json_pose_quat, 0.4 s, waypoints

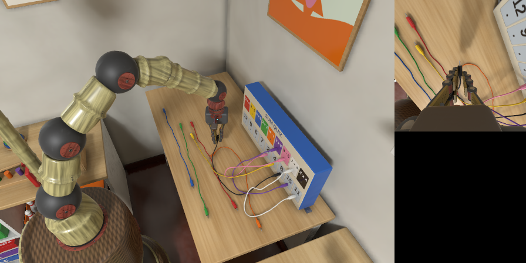R 670 111 83, 4 2 -100, 81 -58 2, 11. Camera 242 -584 989, 29 62 -72, 88 -48 -6
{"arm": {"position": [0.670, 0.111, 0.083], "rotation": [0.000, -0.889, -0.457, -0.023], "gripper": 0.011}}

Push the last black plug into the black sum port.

{"arm": {"position": [0.586, -0.002, 0.126], "rotation": [0.001, -0.969, -0.245, -0.017], "gripper": 0.000}}
